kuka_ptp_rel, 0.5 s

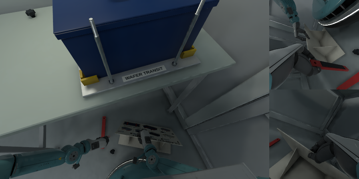R joints 17 10 -61 61 103 43 -44, 364 -51 250, 22 27 -94, 96 -20 17, 0, tips 19 37 123, 22 50 126, 4 51 124. L joints 52 41 -106 78 -91 -16 92, 378 174 268, 44 -2 -90, 3 100 0, 13, tips 15 -27 124, 15 -64 125, 7 -45 62. Torso joints 24. Base. Head -8 62. Camera 281 -9 1046, 47 -6 -88, -14 -99 0

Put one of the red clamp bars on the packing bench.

R: PTP_REL {A1 -0.52, A2 -1.47, A3 0.25, A4 -1.40, A5 -0.87, A6 2.01, A7 1.34}
R: GRIP(1.2)
R: SET_thumb({thumb_x -6.1, thumb_y -32.3, thumb_z 15.3})
R: SET_index({index_x 3.6, index_y 22.4, index_z 10.5})
R: SET_middle({middle_x -0.4, middle_y 9.5, middle_z 3.6})
L: GRIP(0.0)
